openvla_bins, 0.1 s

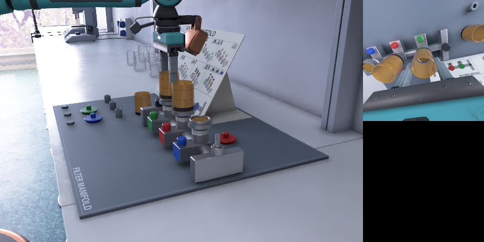R -35 -123 957, 2 94 35, -39 -31 87, 56. Base. Camera 391, -2 -94 -35

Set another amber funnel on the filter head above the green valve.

128 129 129 128 128 128 107 128 128 128
